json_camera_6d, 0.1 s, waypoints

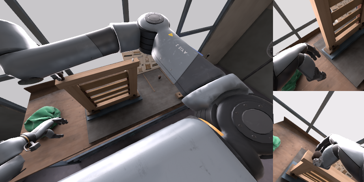R -359 -75 416, -4 57 82, -41 -76 50, 24, tips 17 26 124, 25 66 125, 6 66 124, -14 43 56. L -437 224 539, 24 48 84, 17 83 -53, 56, tips 17 -10 124, 27 -82 125, 6 -83 125, -16 -83 121. Base. Head -24 55. Camera 741, 0 -57 -82
{"right": {"position": [-0.359, -0.075, 0.416], "rotation": [-0.910, 0.317, -0.268, -0.413, -0.760, 0.503], "gripper": 0.024, "thumb": [0.017, 0.026, 0.124], "index": [0.025, 0.066, 0.125], "middle": [0.006, 0.066, 0.124], "ring": [-0.014, 0.043, 0.056]}, "left": {"position": [-0.437, 0.224, 0.539], "rotation": [0.955, -0.272, -0.118, 0.172, 0.832, -0.527], "gripper": 0.056, "thumb": [0.017, -0.010, 0.124], "index": [0.027, -0.082, 0.125], "middle": [0.006, -0.083, 0.125], "ring": [-0.016, -0.083, 0.121]}, "base": [0.000, 0.000, 0.000], "head": [-0.418, 0.960]}

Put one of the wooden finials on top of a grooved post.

{"right": {"position": [-0.359, -0.076, 0.416], "rotation": [-0.910, 0.318, -0.268, -0.413, -0.758, 0.504], "gripper": 0.011, "thumb": [0.017, 0.025, 0.124], "index": [0.025, 0.067, 0.125], "middle": [0.006, 0.067, 0.124], "ring": [-0.013, 0.043, 0.056]}, "left": {"position": [-0.436, 0.223, 0.538], "rotation": [0.955, -0.272, -0.118, 0.172, 0.832, -0.527], "gripper": 0.056, "thumb": [0.017, -0.011, 0.124], "index": [0.027, -0.082, 0.125], "middle": [0.006, -0.083, 0.125], "ring": [-0.016, -0.082, 0.121]}, "base": [0.000, 0.000, 0.001], "head": [-0.411, 0.956]}
